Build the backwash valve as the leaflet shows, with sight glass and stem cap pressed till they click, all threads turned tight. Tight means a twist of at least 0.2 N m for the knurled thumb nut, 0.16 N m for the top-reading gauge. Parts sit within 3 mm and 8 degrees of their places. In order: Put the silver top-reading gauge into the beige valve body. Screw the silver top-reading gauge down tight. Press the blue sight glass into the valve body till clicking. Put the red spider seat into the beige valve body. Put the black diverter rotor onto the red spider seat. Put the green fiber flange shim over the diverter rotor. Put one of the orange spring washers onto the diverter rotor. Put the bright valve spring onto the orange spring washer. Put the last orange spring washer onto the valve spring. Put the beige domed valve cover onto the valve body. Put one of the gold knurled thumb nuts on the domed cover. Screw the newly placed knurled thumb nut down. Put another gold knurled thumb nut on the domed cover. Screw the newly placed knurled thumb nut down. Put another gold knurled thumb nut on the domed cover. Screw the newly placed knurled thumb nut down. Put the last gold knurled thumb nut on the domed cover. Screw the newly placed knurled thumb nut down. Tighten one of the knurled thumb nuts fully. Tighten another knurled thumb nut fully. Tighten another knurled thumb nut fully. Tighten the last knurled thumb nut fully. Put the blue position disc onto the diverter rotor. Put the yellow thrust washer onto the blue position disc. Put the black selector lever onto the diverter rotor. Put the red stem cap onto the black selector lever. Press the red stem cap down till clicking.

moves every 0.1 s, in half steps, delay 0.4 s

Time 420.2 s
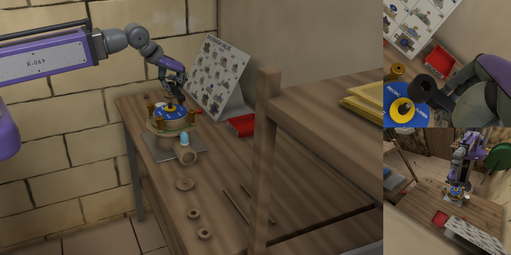C529 R479616525500600500591500541016t515534621i523565622m505565622r492528565l483531556e432567500

hold
hold
R498500499
hold
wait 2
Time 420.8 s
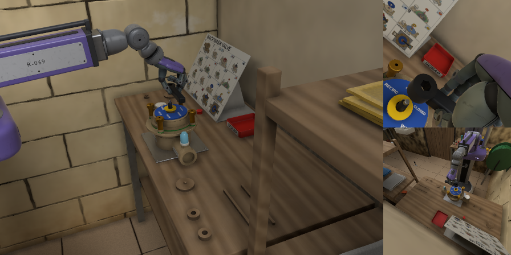C529 R479616525500600500592500540016t515534621i523565622m505565622r492528565l483531556e432567500

Rt502524489m500486493 B497500500
B492501500
B488502500
hold
hold
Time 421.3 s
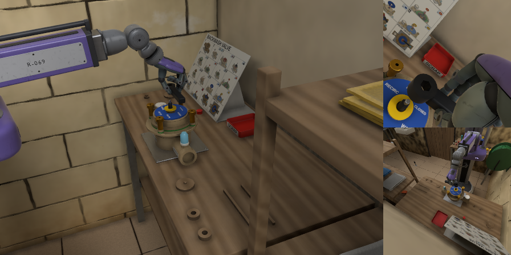C529 R479616525500600500592500540016t515534621i523565622m505565622r492528565l483531556e432568500

hold
hold
hold
hold
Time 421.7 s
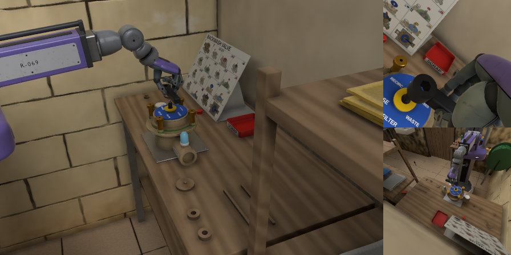C529 R476616523500600500592500540016t515534621i523565622m505565622r492528565l483531556e429568499

R502510501501498498500
R505524503
R507538503499496497500
R505544503500496496500
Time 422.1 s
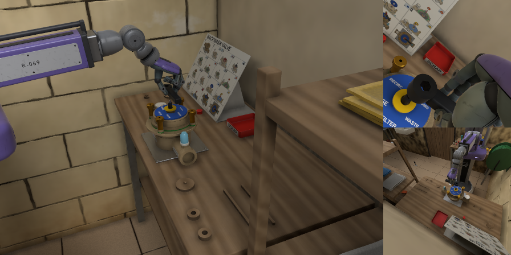C529 R476616523500600500592500540016t515534621i523565622m505565622r492528565l483531556e429568499

R504538502
R500528500
R501524498
R499528497
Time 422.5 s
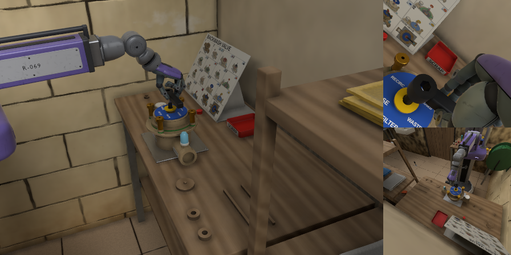C529 R477623524502600500591498542016t515534621i523565622m505565622r492528565l483531556e430574499

R499526497
R498524499
R498514499
R498504499
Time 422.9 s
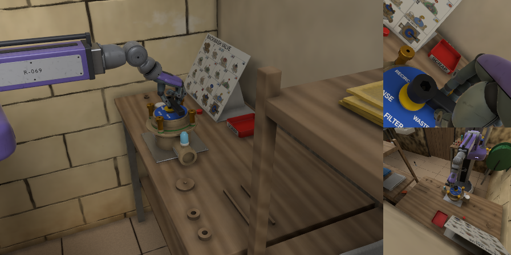C529 R478630524503600500591497542016t515534621i523565622m505565622r492528565l483531556e430579499

hold
hold
R498498499500504500500
R496498498500508500500
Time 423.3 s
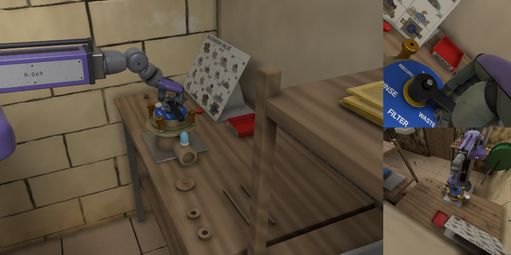C529 R478633524503600500591497542016t515534621i522565622m505565622r492528565l483531556e430581499

R495498497500514500500
R493498497500520500500
R493498497500518500500
R495498497500512500500
R498498499500502500500
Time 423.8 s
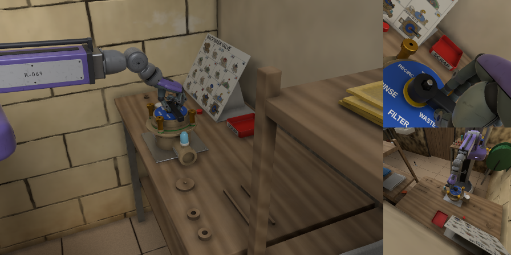C529 R477633524503600500592498539016t515534621i522565622m505565622r492528565l483531556e429581500

R500498500500494500500
R503498499500486500500
R504498500500484500500
R504498500500484500500
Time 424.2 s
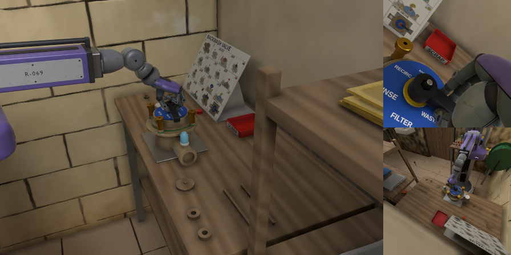C529 R476633524503600500596498528016t515534621i522565622m505565622r492528565l483531556e427581502

R502498501500488500500
hold
hold
hold
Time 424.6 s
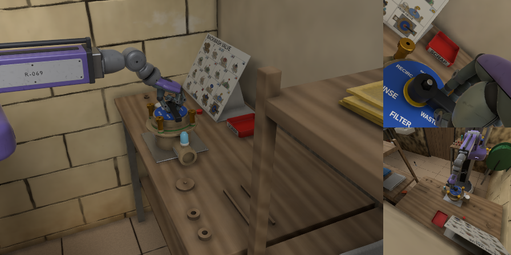C529 R477633524502600500593498537016t515534621i522565622m505565622r492528565l483531556e429581500

hold
Rt500513495i500493498m500493497r500500499
Rt501500500i500501500m500499500r500500499
Rt500499500m500501500r499500500
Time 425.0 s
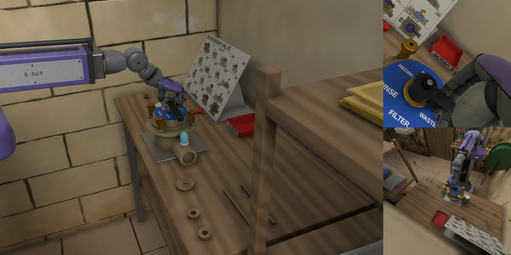C529 R478633524502600500591498540016t515534621i522565622m505565622r492528565l483531556e429581500

Rr499500500
Rt499500500i500501500m500501500r500500499
Rt500499500r500500499
Rt500495500i500505500m500505500r501500500l500500501
Rt500491500i500507500m500507500r500500504l499500502
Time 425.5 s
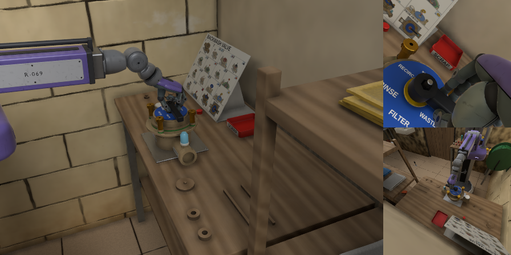C529 R477633524502600500591498540020t515532621i523567622m505566622r492528565l483531556e429581500

Ri501506500m501506500r499502509l499500508
Rl500499509
Ri501500500m501500500r499502508l500501509
Rt500499501r500501503l500500505
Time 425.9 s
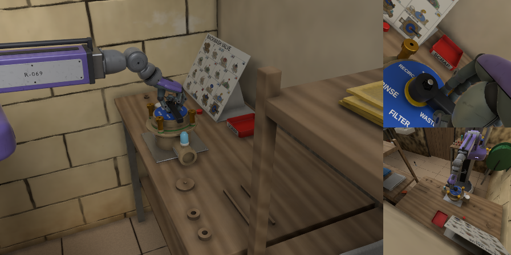C529 R477633524502600500591498540026t515529621i523570623m505569622r492528565l483531557e429581500

Ri500498501r500501503
Rl500501502
R501490498i500499500l500501502
R501476498l500501502
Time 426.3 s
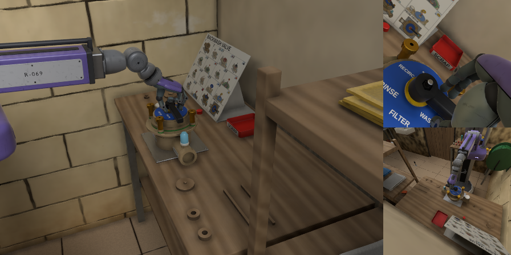C529 R477633524502600500591498540037t515522621i524574623m506573622r491530576l483531566e429581500

R504456511500504500500l500501502
R508438530500510500500
R521442560500520500500
R531468589502532501500
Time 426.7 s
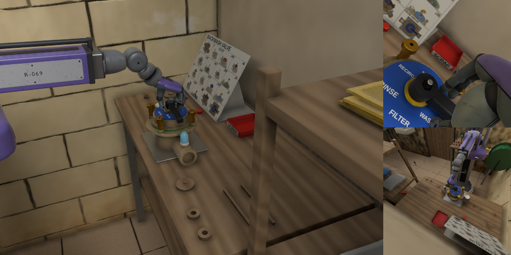C529 R478632524502600500591498540036t515522622i524573623m506573622r491531578l482532569e429580500

R539500611502540501500
R539524615500540500500
R538538612500540500500
R538548608502538501500
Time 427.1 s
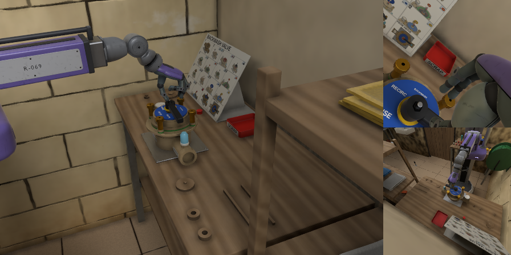C529 R480621533502600500595498531036t515522622i524573623m506573622r491531578l482532570e433572512

R537552605502538501500
R537556605502538501500
R536558603502536501500
R534564599502536501500
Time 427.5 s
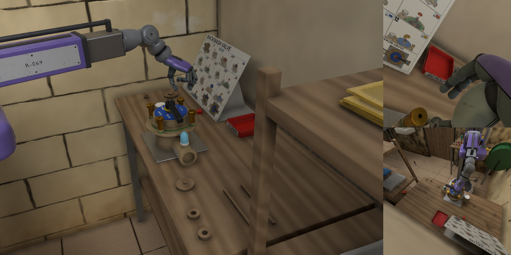C529 R489627556501600499600499503036t515522622i524573623m506573622r491531578l482532570e441577540

R530568587500532500500
R526572573501526498500
R518564552503518499500
R509550528502510501500
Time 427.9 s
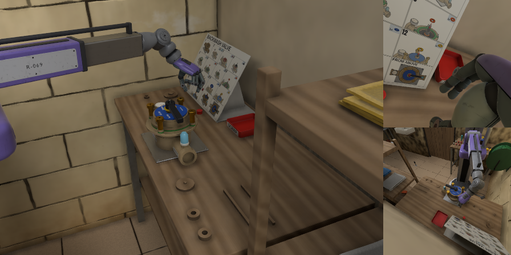C529 R496639578500600500597500477036t515522622i524573623m506573622r491531578l482532570e451588567

R505528509500504500500
R500512500
hold
hold
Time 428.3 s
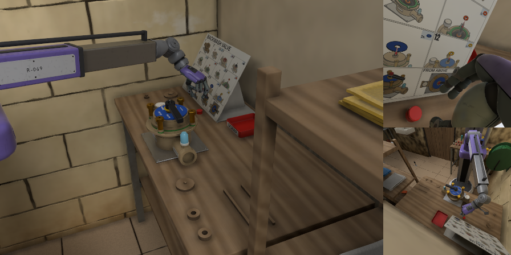C529 R501653592500600500592500461036t515522622i524573623m506573622r491531578l482532570e457600582

hold
hold
hold
R502496496
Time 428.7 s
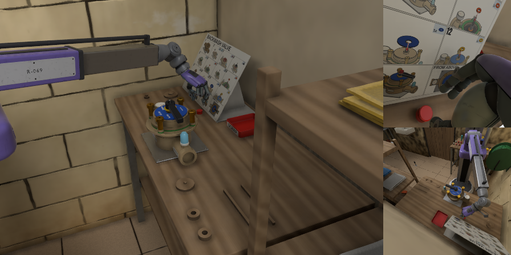C529 R501656593500600500592500460036t515522622i524573623m506573622r491531578l482532570e457601583

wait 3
R499510497
R499526497502502501500
R499546497
R499558497
R499554497
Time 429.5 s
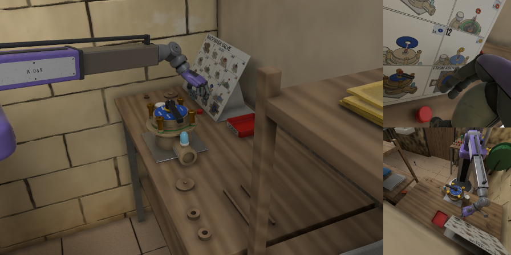C529 R501656593500600500592500460036t515522622i524573623m506573622r491531578l482532570e457602582

R499536497
R499516497
hold
hold
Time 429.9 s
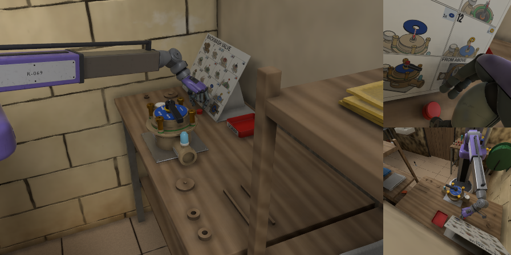C529 R501666592500600500591500459036t515522622i524573623m506573622r491531578l482532570e457611583

R501498498t500502500
Rt500506500i500497501m500496501
hold
R499498497t500505500i500495500m500496501
Rt500505500i500493499m500494500
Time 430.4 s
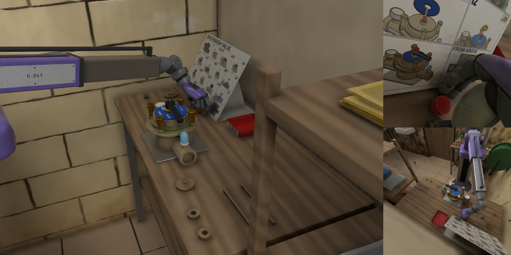C529 R501670592500600500591500459036t515522622i523572623m506573622r491531578l482532570e458613583

Rt500505500i500491499m500494500
Rt500505499m500494499
Rt500500499i500499500m500494500
Rt501511496i499496499m500495498r500500498
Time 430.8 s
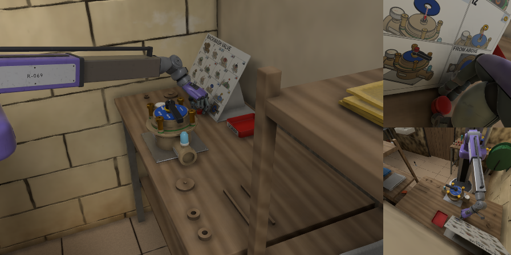C529 R501670593500600500591500459025t515528622i523568623m506569623r491531578l482532570e458614583

Rt503522492i498491498m499491496r500499496l501499497
R499496497t503526490i498489497m499490495l501499496
R499482497t502520493i499491498m499491496r500499496l502499496
R499464497i499490497r500499496l502500496
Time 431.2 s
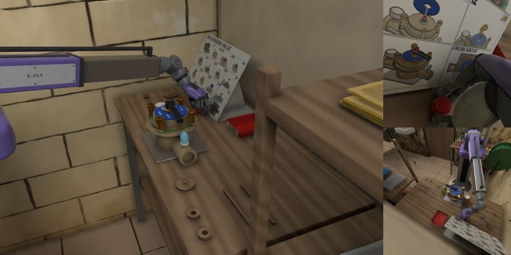C529 R501670592500600500591500459021t515528622i524564623m507563624r491531578l482532570e457613583

R497436492500498500500m500490496r500499496l501500496
R494412484500496500500t502520493r500499496l501499496
R489392471501492498500t502521492r500499496l500499496
R481388456500486500500i498490498r500499496l500500496
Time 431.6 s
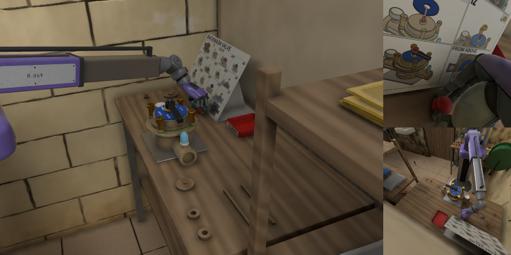C529 R501668593500600500591500459018t515531622i524563623m506563623r491530574l483531565e457611582

R472396436500480500500t502523491i498489497m499489495r500499496
R465406422500476500500t502524490i498488497m499488494r500499496
R460422411500474500500t503526489i498487496m499487494r500500496l501500499
R457436401500470500500m500487494
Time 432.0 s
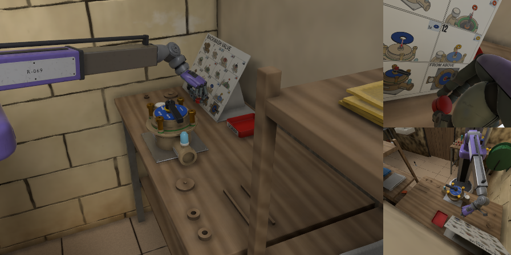C529 R500650589500600501593500463017t515531622i524563623m506563623r492529570l483530560e454594576

R454450395500468500500r500500497
R452456390500466500500r500500497
R450462389499466502500
R450464389499466502500
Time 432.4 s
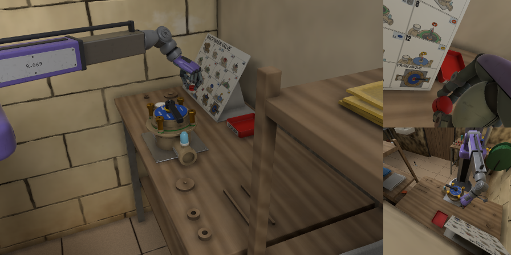C529 R493632573500600501598500479017t515531622i524562623m505563623r492528566l483531557e445579555

R455468398500470500500
R459470408500472500500
R470476431498480499500
R482486454498486499500
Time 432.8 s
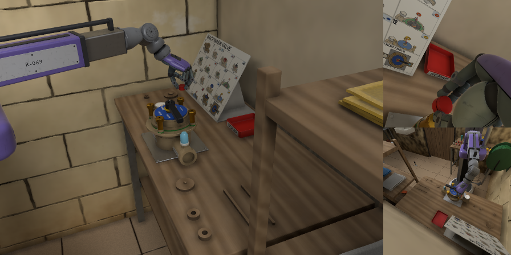C529 R483624551500600501600500503017t515531622i524562623m506563623r492528565l484531557e434573528

R492494479
R497498492499498502500
R499498497
hold
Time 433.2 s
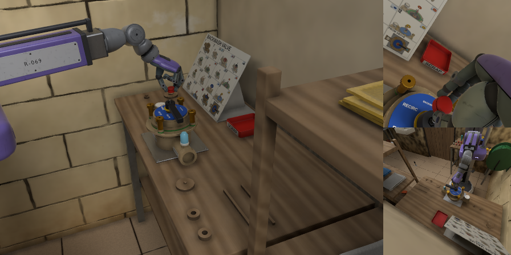C529 R475618535501600500598499521017t515531622i524562623m506563623r492528565l484531557e427569511

hold
R499514502498500499500
R498530504496500500500
R498536504
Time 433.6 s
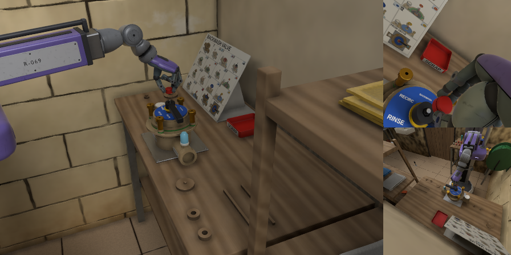C529 R475618533500600500597500523017t515531622i524562623m506563623r492528565l484531557e427569510

R499534502
R500526500
R499518497
R499510497
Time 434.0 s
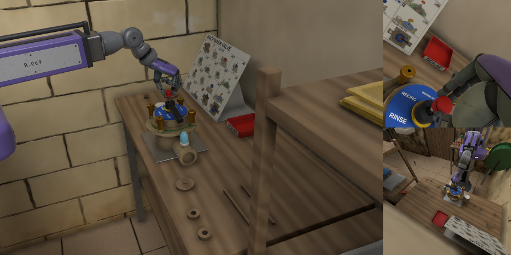C529 R474623534500600498597501523017t515531622i524562623m506563623r492528565l484531557e427572512

R500506496
hold
hold
hold
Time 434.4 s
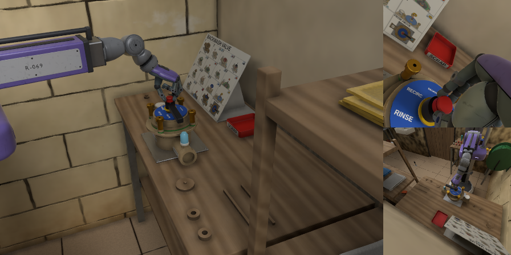C529 R474627534500600498597501522017t515531622i524562623m506563623r492528565l484531557e427576512

Rt501514496i499494499m500493498r500500499
Rt500501500i499500500m500499500r500500501l499500500
Rt500499500i500501500m500501500r499500500l499500500
Rr500500499l501500500
Rt500500499m500501499r500500499l501500500
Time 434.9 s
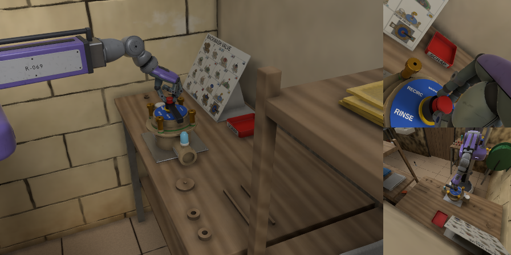C529 R475628533500600498597501523017t515531622i524563623m506563623r492528565l484531557e427576512

Rt500499500i500501500
Rt500495500i500505500m500505500r500500501l500500501
Rt500493500i500508500m500506500r500501505l499500505
Rt500496500i500506500r500501506l500499507
Ri500502500m500502500l499501507
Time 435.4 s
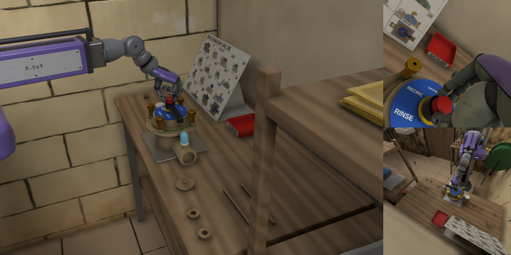C529 R474628533500600498597501522022t515528622i524565623m506566623r492528565l483531556e427576512

Rr499501504l500501506
Rr499501503
R499492497r499501503
R499484497503500499500r500501503l500501502
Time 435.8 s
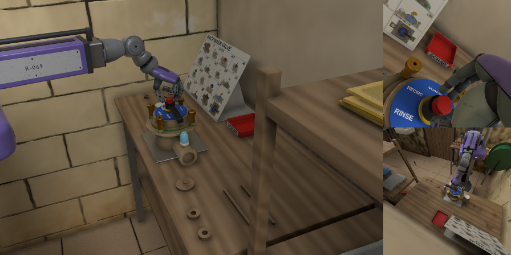C529 R474628533500600498597501522033t515523622i524572623m506571623r492529571l483530562e427576512

R499478497r500501503l500501502
R500474496504500500500t500501500r500501503l500501502
R500478496l500501504
hold
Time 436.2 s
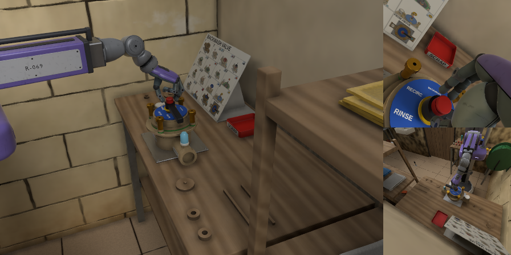C529 R474626533500600498597500523033t515523622i524571623m506571623r491530575l482531566e427575511

hold
hold
Rl500500501
hold
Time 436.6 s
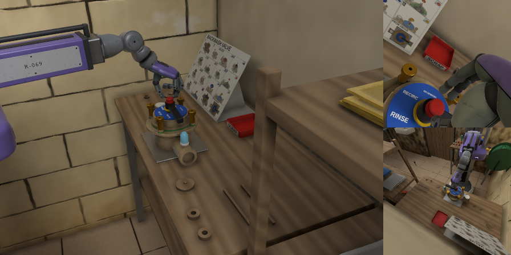C529 R474623533500600500597500523032t515524622i524571623m506571623r491531578l482532570e426573510

R498500499
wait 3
Rt500503500i500497500m500497500
Rt500507500i500493500m500493500
Rt500510500i500491500m500491500
Rt500505500m500495500
Rt502515495i499492498m500493497r500499497l501500499
Rt501500500i500499500m500499500r500500499l500500501
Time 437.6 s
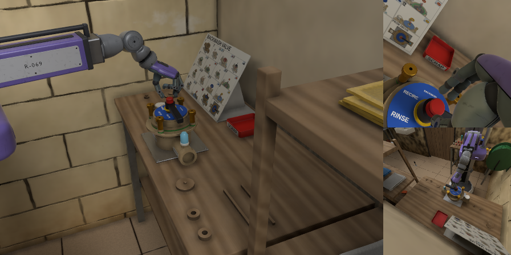C529 R474623533500600500597500523026t515527622i524568623m506568623r491531579l482532570e426573510

Rt500501501i500498500m500497501l500500501
Rt499498502
Rt500506498i499498500m500497499l501500500
Rt504529486i497486496m499485493r500499496l501500497
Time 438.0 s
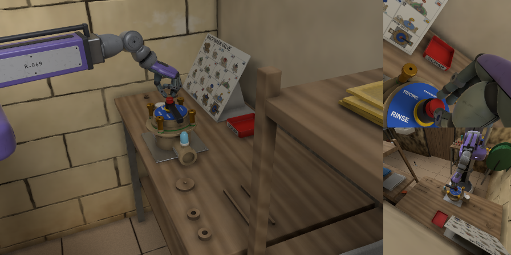C529 R474623533500600500597500523006t516539620i523559622m506560621r491531578l482532570e426573510

R501502498t500500501i500499500m500499500r500500499l500500501
R501510498i501503501m500503502l500500501
R499516497t499490504r500500501
R498518499
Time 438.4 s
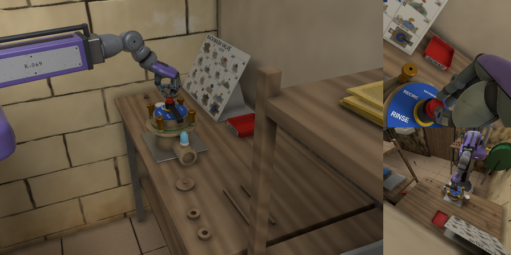C529 R474623533500600500597500523000t516544619i523556621m506556621r491531578l482532570e426573510

R498522499t499494501
R500528500t499493502
R501530498m501503502
Rt499492503
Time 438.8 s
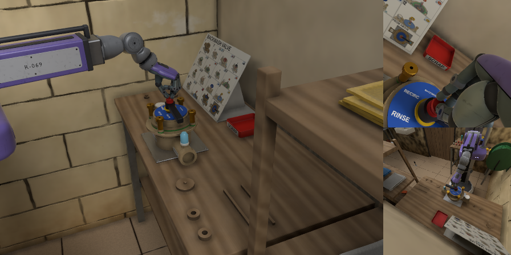C529 R474624533500600500597500523002t516541621i524559622m506557622r491531578l482532570e426574510

Rt500499501i500497499m500501501
R500530500t500507497i499493498m499497499r500499496l501500497
Rt501515494i498490497m499493497l502499496
R500526500t502518492i498490497m499491497r500499497l502500497
